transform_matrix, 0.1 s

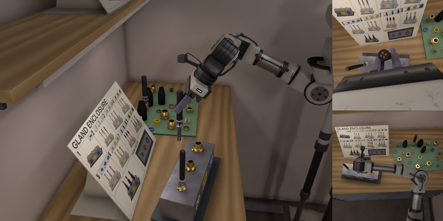R 725 342 268, 57 9 -82, 16 -99 0, 19. Base. Camera 563 1127 708, 22 -84 -49, -97 -24 -1
matrix: 0.809 0.156 0.567 0.725 0.130 -0.988 0.085 0.342 0.573 0.005 -0.819 0.268; gripper: 0.019
base: 0.000 0.000 0.000

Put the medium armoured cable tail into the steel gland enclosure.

matrix: 0.808 0.163 0.566 0.695 0.133 -0.987 0.094 0.381 0.574 -0.001 -0.819 0.260; gripper: 0.000
